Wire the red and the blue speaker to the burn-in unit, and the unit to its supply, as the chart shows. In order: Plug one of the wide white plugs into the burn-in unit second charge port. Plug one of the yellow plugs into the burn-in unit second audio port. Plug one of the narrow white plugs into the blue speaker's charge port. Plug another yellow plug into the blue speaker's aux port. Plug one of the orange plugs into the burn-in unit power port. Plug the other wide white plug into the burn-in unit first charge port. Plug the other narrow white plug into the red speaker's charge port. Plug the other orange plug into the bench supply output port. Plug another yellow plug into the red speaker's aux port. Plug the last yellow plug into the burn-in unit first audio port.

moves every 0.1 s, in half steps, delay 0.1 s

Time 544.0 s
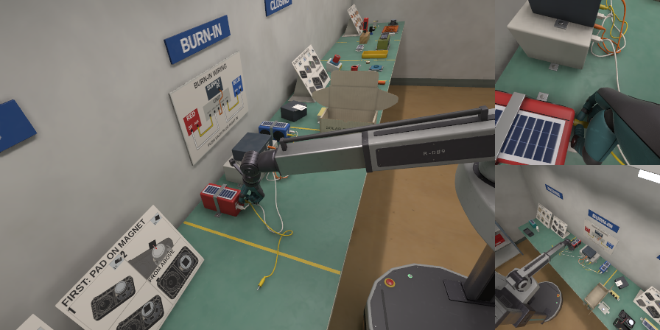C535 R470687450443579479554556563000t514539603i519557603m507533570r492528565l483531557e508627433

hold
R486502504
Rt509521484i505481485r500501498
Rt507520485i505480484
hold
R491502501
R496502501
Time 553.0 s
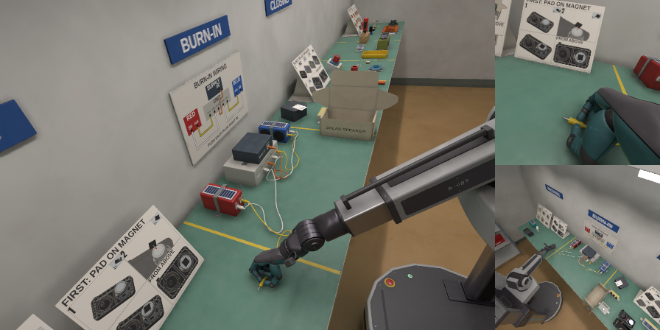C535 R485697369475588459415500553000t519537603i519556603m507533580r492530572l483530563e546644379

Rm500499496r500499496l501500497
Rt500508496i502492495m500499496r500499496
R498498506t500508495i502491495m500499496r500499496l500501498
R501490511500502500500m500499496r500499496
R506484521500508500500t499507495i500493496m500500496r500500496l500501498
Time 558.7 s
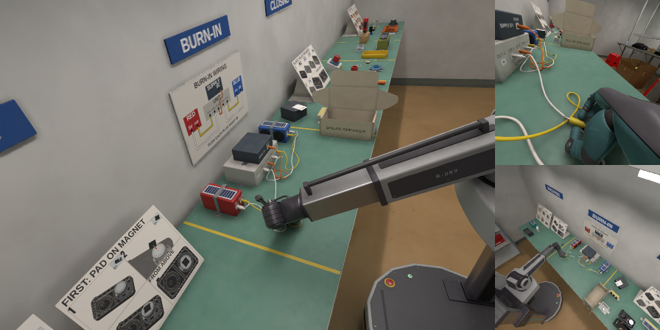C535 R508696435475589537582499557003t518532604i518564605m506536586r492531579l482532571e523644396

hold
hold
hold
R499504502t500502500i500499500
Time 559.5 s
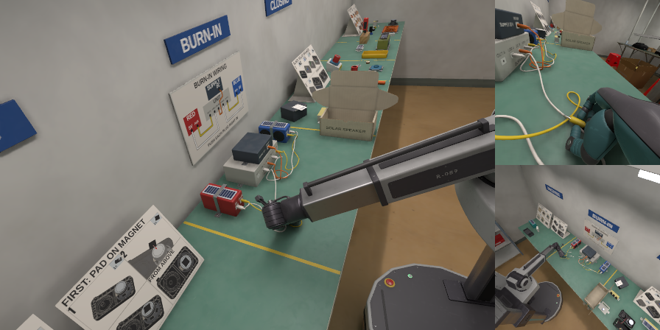C535 R508696435474589537582500557000t518535604i519560604m506536586r492531579l482532571e523644396

Rt500498500i500499500
Rt500502498i501496498m500499498r500500497l501500498
Rt500506496i501493496m500498496r500499496l501499496
Rt500508496i501492495m500498496r500499496l502499496
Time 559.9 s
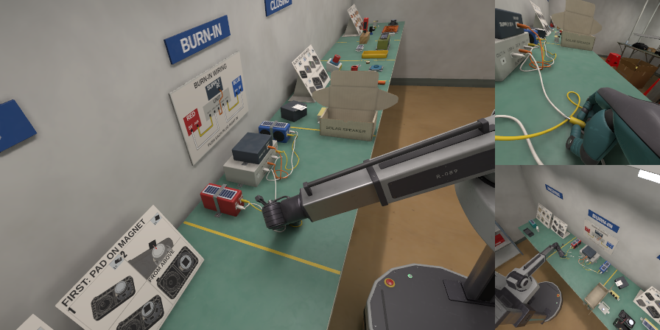C535 R508696435474589537582500557000t518535603i519558603m506536585r492531577l482532569e523644396

Rt500505499i501495498m500498496r500499496l502499496
Rt500503499m500498496r500499496l502500496
Rm500499496r500499496l501499496
Rt500505498i501494497m500499496r500499496l501499496
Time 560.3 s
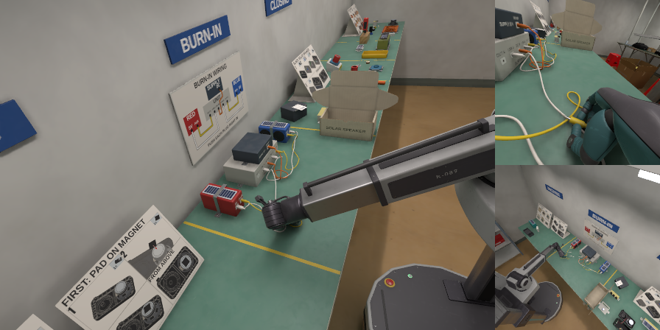C535 R508696435474589537582500557000t518537603i519558604m506534581r492530573l484531564e523644396

Rt500504498m500499496r500499496l500499497
R499498502t500505497i501493496m500499496r500499496l500500497
R499494502t500507497i501492496m500499496r500499496
R499486502t500505498i501494497m500499496r500499496l500501498
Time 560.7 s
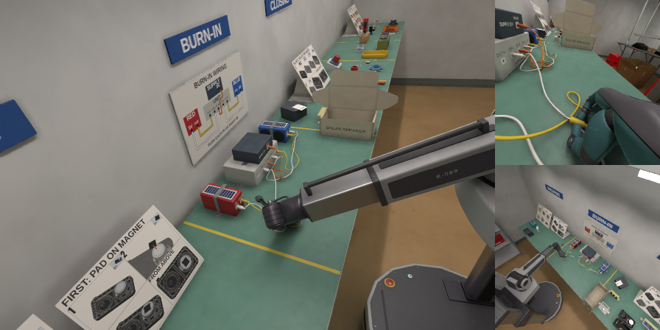C535 R509696435475589537582500557000t518537603i519558604m507532575r492528569l484530559e523644396

R499480502m500500496r500500496
R499476502l500501499
R499476502m500501498
R499486502
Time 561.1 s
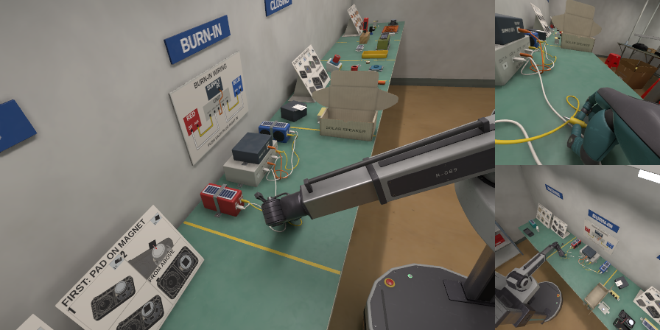C535 R508692435474589537582500557000t518537604i519558604m507532571r492528565l483531557e524639396

Rr500501498
hold
hold
R499490502t501507496i502492495
R499482502t501508496
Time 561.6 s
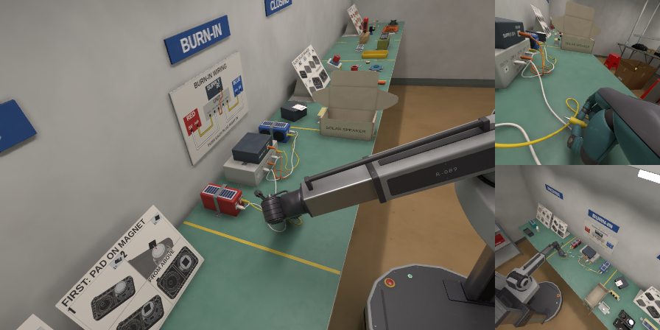C535 R508690436475589537582500557000t518537604i519558604m507533570r492529564l483531557e524639396

R498474506i501491495
R499466510
R500456523503494499500
R498448542508488496500
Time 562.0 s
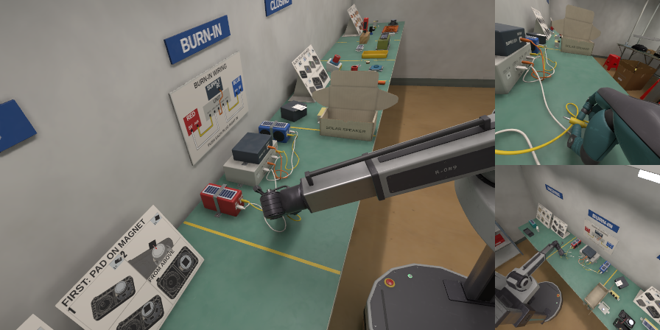C535 R508684437474589537582499558000t518537604i519557604m507533570r492529564l483531557e524632398

R499456570515480494500
R498472592520474492500t501510494i502490494
R498492605525468489500t501512493i502489493
R495510608525464489500t502513492i503487491
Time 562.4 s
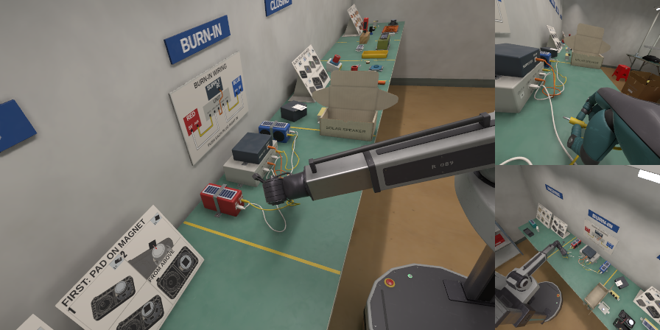C535 R508675453473586542571488570000t518537604i519557604m507533570r492529564l483531557e529631408

R491522605525464489500t502515491i503486490
R486528597524468491500t503516490i501485489
R480532582520474492500t502518489i503484488
R476532564515480494500
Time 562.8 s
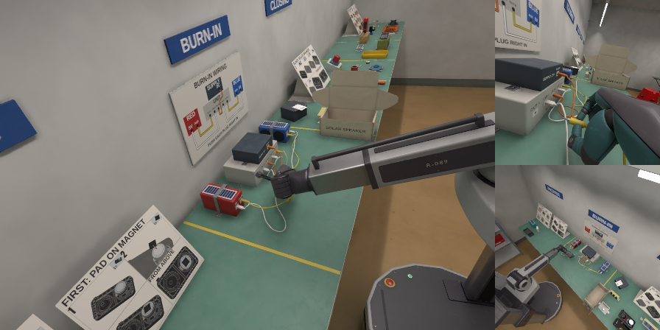C535 R506680475468581549550471581000t517537604i519557604m507533570r492529564l483531557e533641421

R474526544
R476520526504496499500
R485512512502498501500t504516490i503485489r499500498l501500500
R494506504t503511494i502489493m500500499
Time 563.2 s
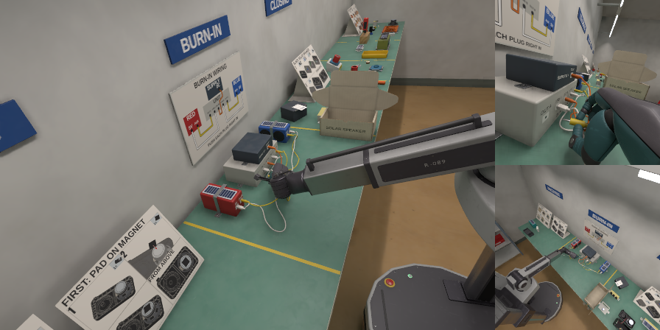C535 R501684483467580551544466583000t516538604i520557604m507533570r492529564l483531557e530646426

Rt502508496i501492495
hold
Rt502508495
R495502502498504499500l500500501
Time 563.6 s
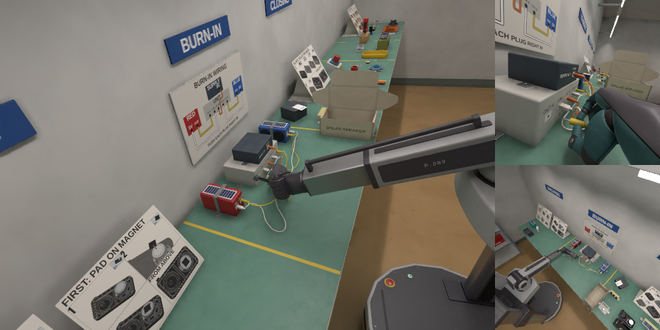C535 R501685483466579551544466583000t516537604i519557604m507533570r492529564l483531556e530647427

R490504505499510497500
R485506507499514497500
R482508509497516497500
R482506509497516497500
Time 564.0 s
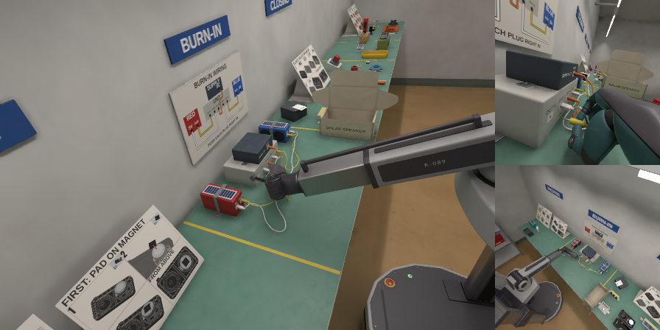C535 R499686484470580552548466581000t517537604i519557604m507533570r492529564l482531556e525647427

R482506509497514497500
R485504507499508497500
R489500509
R494500506
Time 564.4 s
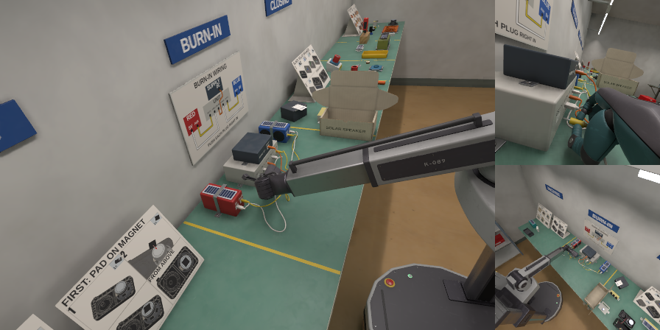C535 R495687486477582553555466576000t517537604i519557604m507533570r492529564l482531556e516648430

hold
hold
hold
R496500499
hold
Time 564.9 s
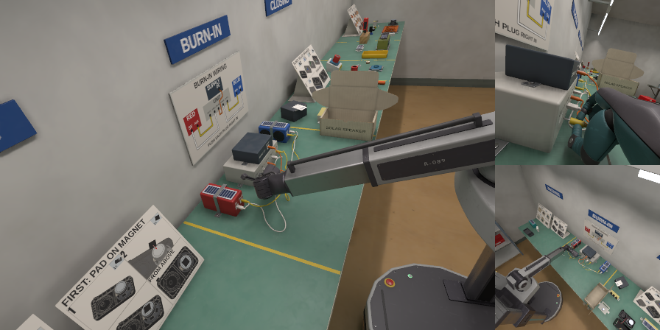C535 R495687486477582553555466576000t517537604i519557604m507533570r492529564l482531556e516648430

R494500500
R493500502
R492500504
R494500504
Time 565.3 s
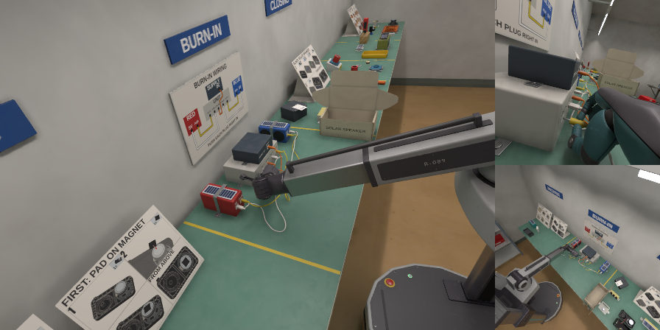C535 R494687486477582553555466576000t517537604i519557604m507533570r492529564l482531556e515648430

R492500504
R492500506
Rt502510494i502489493r500500499
Rt503512494i503488492
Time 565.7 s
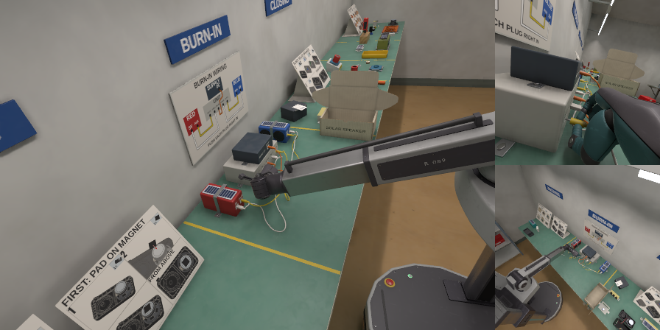C535 R493687487477581553555466576000t517537604i519557604m507533570r492529564l482531556e514648430

Rt503513492i502486490
Rt502515491i501485489
Rt503517489i504484488
Ri503483488
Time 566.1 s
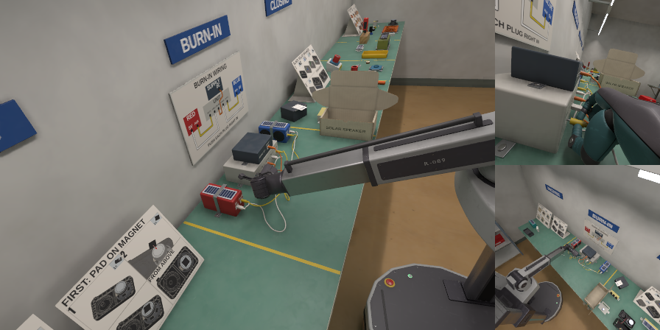C535 R492687487477581553555466576000t517537604i520557604m507533570r492529564l482531556e514648431

R497502501500502500500t504520486i504481485l501500501
R495502502497506503500t504523484i505479483
R490502503496510507500t504523483i505479482
R490502505495514509500
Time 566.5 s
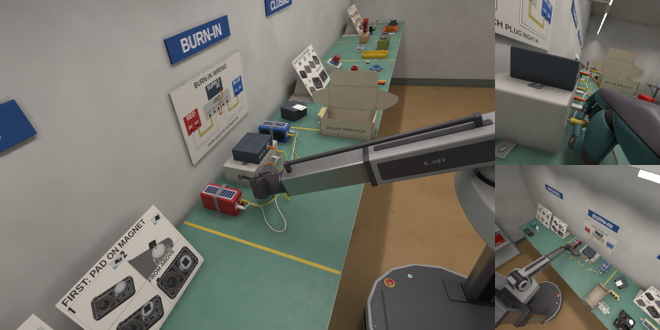C535 R492687487477582553558468575000t516538603i519556603m507532570r492529564l483531556e512648431

R488502504497516509500
R490502505498510506500
hold
hold
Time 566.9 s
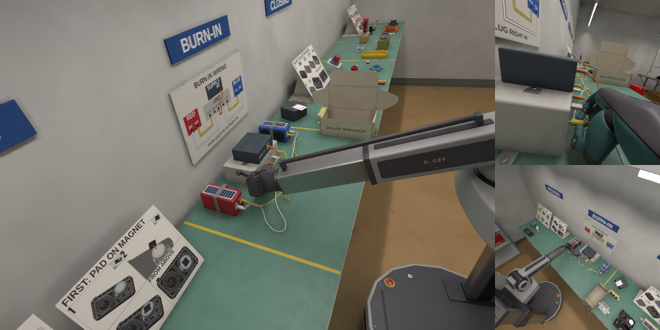C535 R491687488477581553566473570000t514539603i519556603m507532570r492529564l483531556e509647432

R488504504
R485504506
R484504505
R484504505
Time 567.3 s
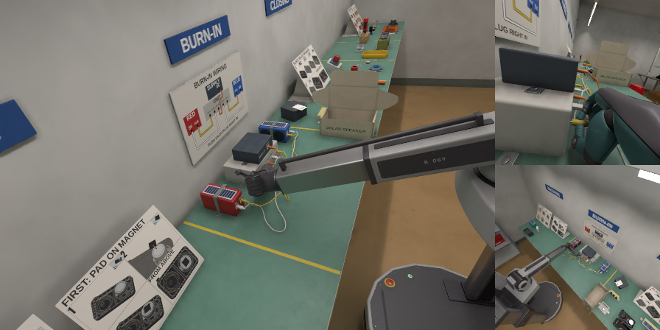C535 R491687488477581553566473570000t513539603i519557603m507532570r492529564l483531556e508647432

R485504506498500499500
hold
hold
R493502502
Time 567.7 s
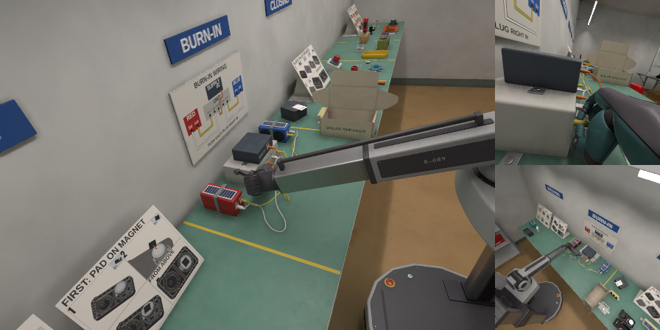C535 R490687488477582553566473570000t512539602i519557603m507532570r492529564l483531556e507647433

R496502501
R500500500
R503500497
hold
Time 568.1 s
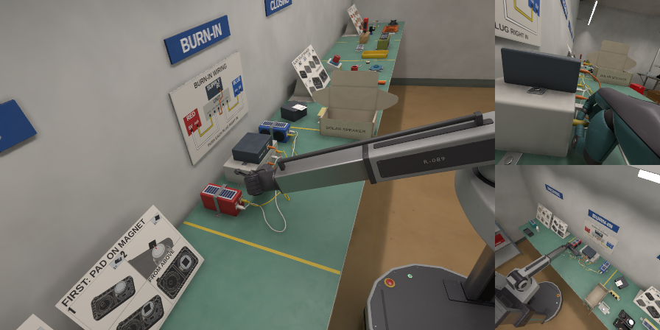C535 R490687488477582553566473570000t513539603i519557603m507532570r492529564l483531556e508647433

Rt507520486i505480484l501500500
Rt507522484i505479482
hold
Rt506517488i504483487
Rt502506496i501494496r500500499
Rt500499500i500501500r500500501l500500501
R502494494r500500501l500500501
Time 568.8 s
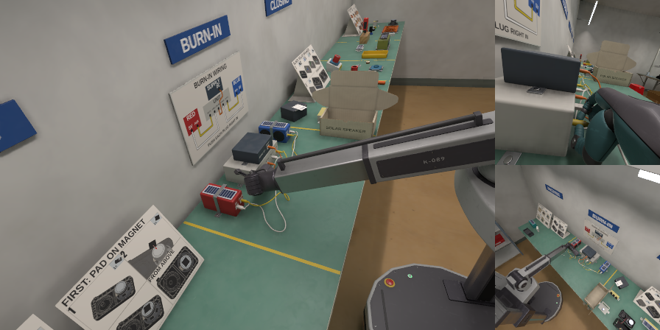C535 R490687488477582553566473570000t514539603i519558604m507532570r492529564l483531556e508647433

R506486489t500499500r499500500l500500501
R510474484t500499499i500499499r500500499l500500499
R511466480t500497500i500502500l500500499
R517460474t501493501i499506501m500501507r500500503l501499504
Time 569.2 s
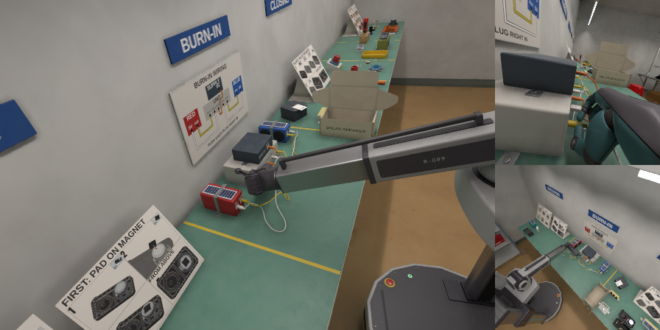C535 R491684486477582553566473570000t513537603i519558604m507532570r492529564l482531557e509644431

R523460470t503495502m500501506r500501507l501499507
R519462477t503497501m500502509r499501505l500500506
R511470487m500501505r499502509l499502509
R504486495t502500499m500500507
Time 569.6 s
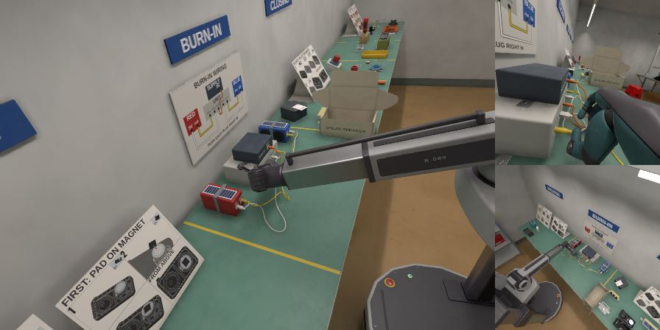C535 R496674480477582553566473570003t516532604i518564605m507534578r492529570l483530562e514635425

R500496500m500501506r500502506
Rm500502507l500501504
Rm500501503
R502498501t500498500i500502500m500501502
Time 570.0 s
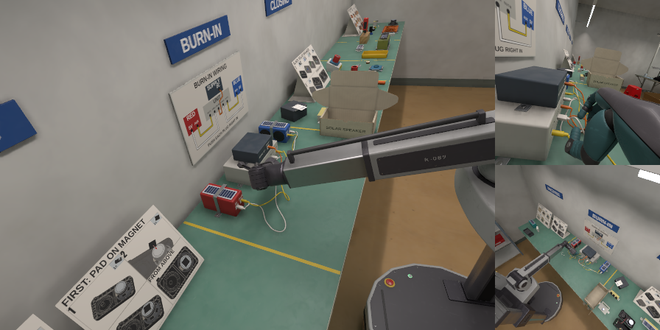C535 R496673479477582553566473570003t518531604i518564605m507535584r492531577l482532569e514635425

R515488501t500494501i499505500
R533478503t499491501i498508500
R552470514497498497500t499490503i498510500
R566468529492498491500t499492502i499508500m499501501
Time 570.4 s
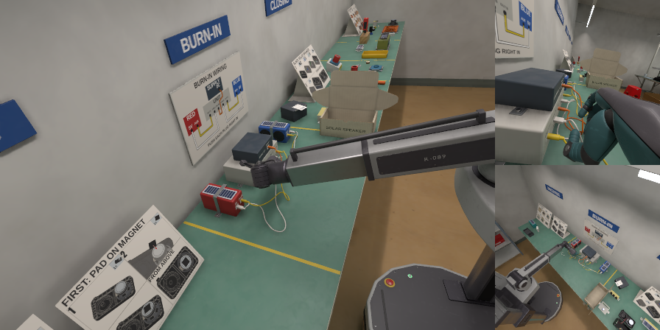C535 R499671479477582553566473570012t517526604i517569605m507536586r492532578l482532570e518632425

R578470544488496485500
R587472555485496482500i500502500
R588474564484494480500
R589476568482494477500
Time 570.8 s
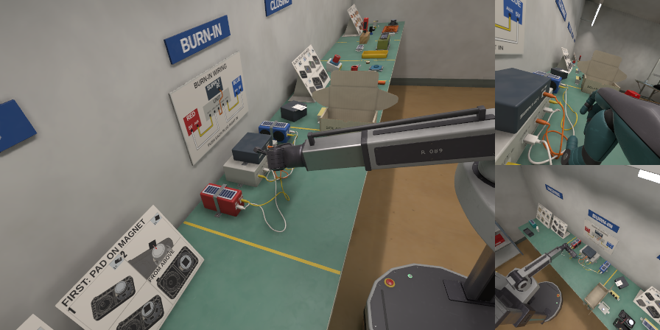C535 R516664488484588545561473574024t517518606i517577605m506536587r492532578l482532570e533623434

R588480570481494476500
R585482573479492476500
R582484575477492473500
R582484575478492471500
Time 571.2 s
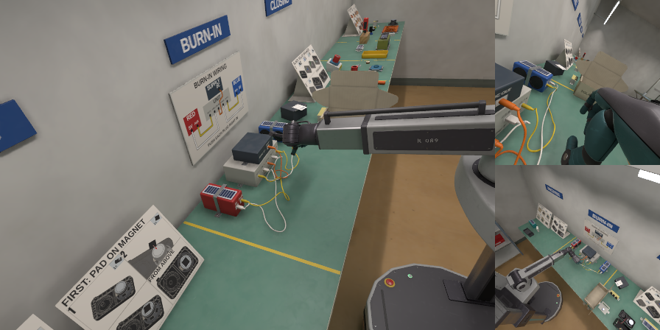C535 R538660504499596528551476583024t517518606i517577605m506537587r492532578l482532570e549614454

R582488575478492471500
R582488577477492473500
R581490579477492473500
R581492579480492472500
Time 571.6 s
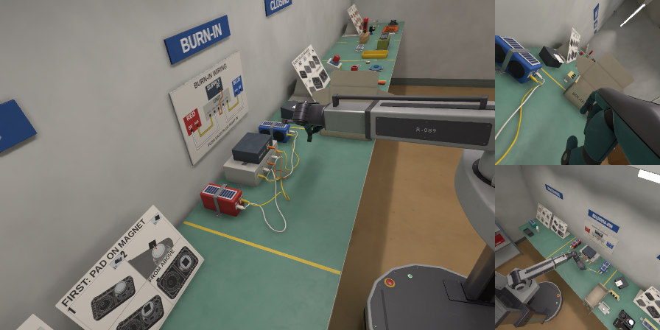C535 R557657520518598511542482589024t517518606i517577605m506537587r492532578l482532570e559609473

R581494579480492472500
R582496577479492474500
R582498577481494475500
R580500576481494475500
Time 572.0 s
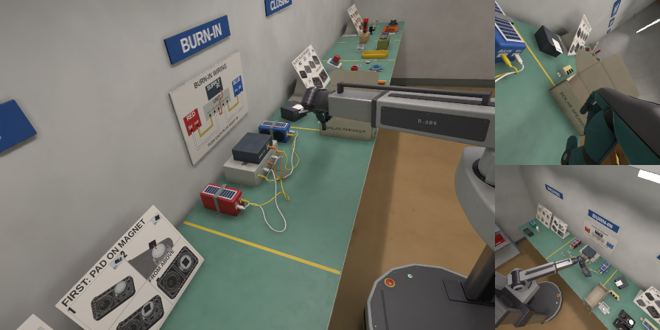C535 R574656534534594499534489593024t517518606i517577605m506537587r492532578l482532570e566608488

R578502575482494477500
R577504573486494480500
R568510561488494485500
R555514549491496489500
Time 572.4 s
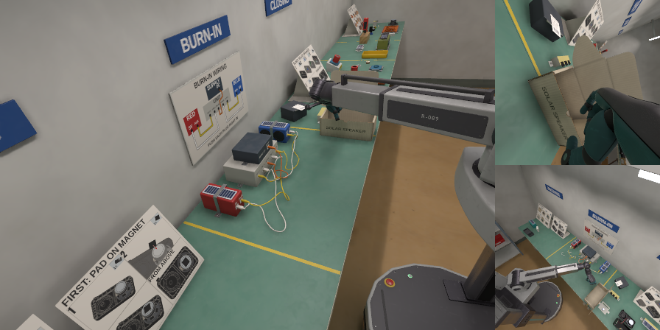C535 R592656550549586488529497596024t517518606i517577605m506537587r492532578l482532570e575608507

R537518534496498492500
R523518520499498496500
R509512510
hold
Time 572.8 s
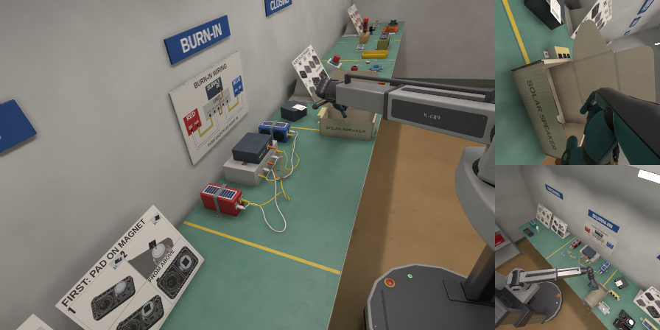C535 R602660558554583485527500596024t517518606i517577605m506537587r492532578l482532570e581613516

hold
hold
hold
hold
R497500497
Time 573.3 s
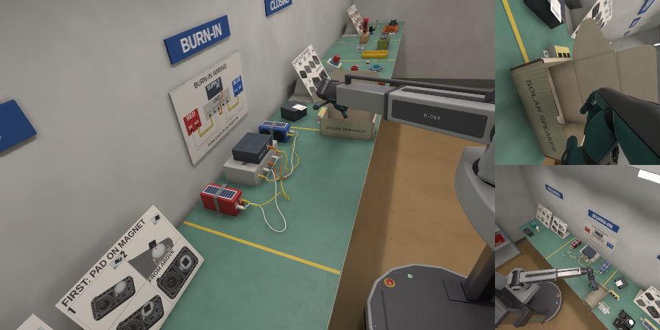C535 R602660558554583485526500596024t517518606i517577605m506537587r492532578l482532570e581613516

hold
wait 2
Rt500500501i500501502
Rt501496506i500507509m500505507r499501503l500500502
Rt502487512i499517513m499519526r498508523l499504513
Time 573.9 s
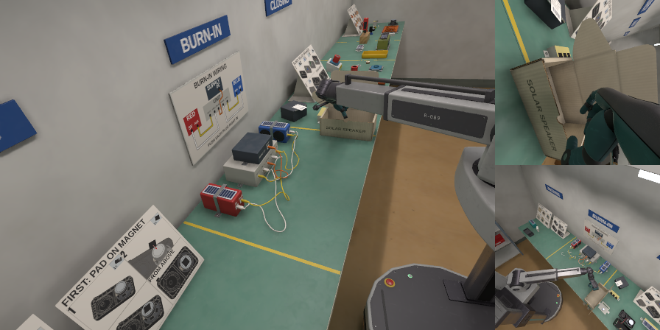C535 R602660558554583485526500596027t517517608i517580608m506538589r491532579l482532571e581613516

Rt500478513i503520511m498547534r496536541l494523531
Rt497477509i504515506m499556526r497561537l490552531
Rt499486504i505507502r498562518l491558516
Rt500493501i503505500m500523501r500540501l495542500
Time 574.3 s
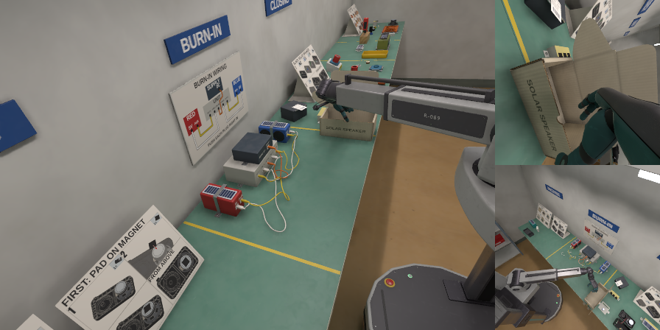C535 R602660558554583485526500596084t516494622i519600620m504587623r487577622l474567606e581613516

Rt500497500i501503499m500513499r500517497l500522493
Rt499498500r500506498l500510495
R499510504t499504500i500496501m500494500r500499499l501495502
R499528510500498500500t499508500i500493502m500488500r500494499l501491504
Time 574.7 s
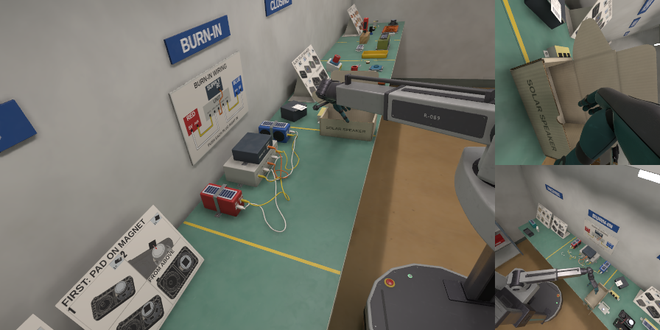C535 R602661558554583485526500596093t516491622i521602619m504603623r487604620l472598600e581614516

R498542512500496500500t499511500i500491503m500487500r500491500
R499546508t500511500m500490500r500490500l500494502
R499548504t500511500i500493502m500490500r500490500l500493502
R497548501t500511500i500492501m500490500r500489500l500493502
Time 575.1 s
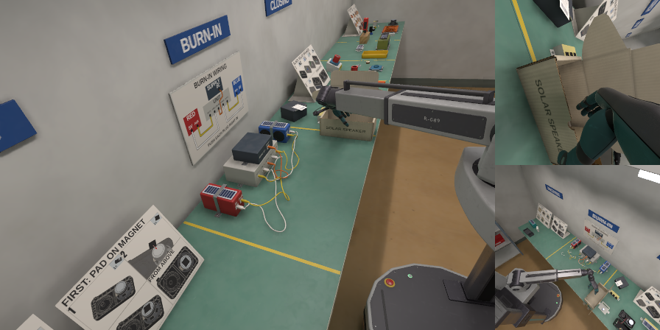C535 R602669560555583486525500597074t515503622i521594622m504589623r488594620l472589604e582620517

R498544499t500509500i500490501m500489500r500489500l500495502
R498540499t500507500i500489500m500489500r500489500l500495502
R498528499t500506500i500489500m500489500r500489500l500493502
R498514499t500506500i500489500m500495500r500489500l500491501
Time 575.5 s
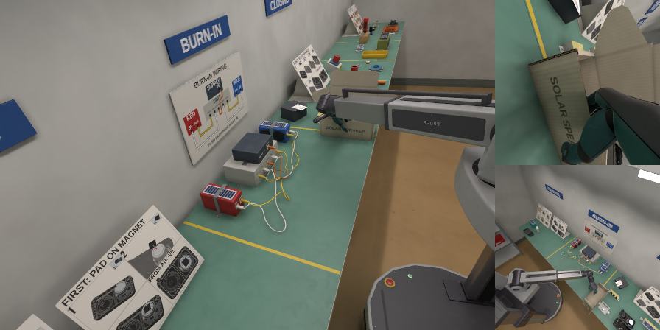C535 R602679560555583486525500597047t515514622i521579623m504573623r488578620l472580607e581629518

Rt500507500i500489500m500495500l500490501
Rt500507500i500495500m500496500r500495500l500495500
Rt500500499i500495500m500495500r500494500l500495500
Rt500501500i500495500m500495500r500494500l500494500
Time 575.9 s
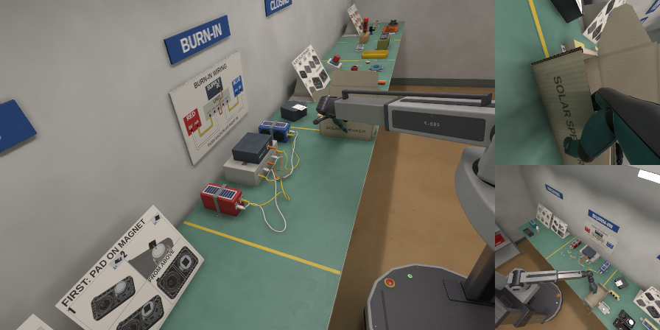C535 R602679560554583486525500597032t515521622i521570623m504567623r488569620l472571608e581630518

Rt500504500i500495500m500495500r500494500l500494500
Ri500495500m500495500r500494500l501494500
Rt500506500i500495499m500495500r500494500l501496500
Rt500506500i500495499m500495500r500494500l500496500
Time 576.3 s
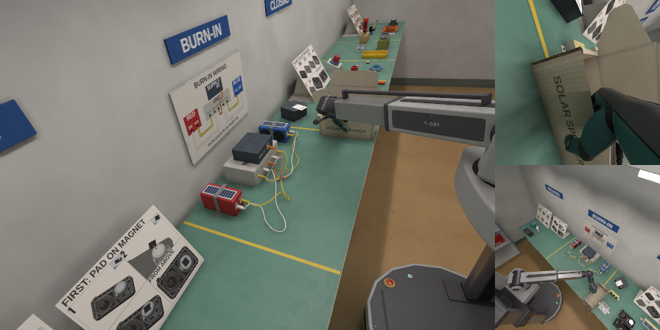C535 R602679560554583486525500597022t515525622i521563623m504561623r488561620l473563608e581630518

Rt500506500i500496499m500495500r500494500l500496500
Rt500506500i500499500m500495500r500494500l500496500
Rt499506500m500495500r500494500l500496500
Rt499506500m500495500l500496500
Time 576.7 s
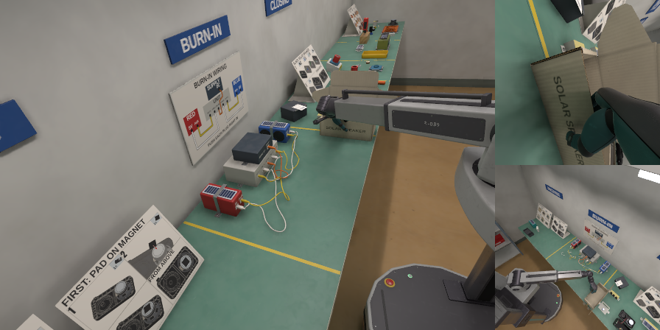C535 R602679560554583486525500597012t516531622i521560622m504556623r488555620l472559608e581630518

Rt500506500i500499500l500495499
Rt500506500
Rt500506500
Ri500496499
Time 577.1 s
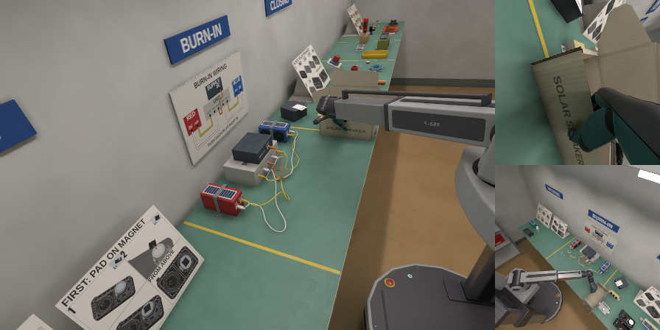C535 R602679560554583486525500597003t515538623i521559622m504552623r488552620l472553607e581630518

Rt500501499i500495499l500501500
hold
Rt500504498i500501500r500499500
Rt502521492i499494498m500494497r500498500l500498500
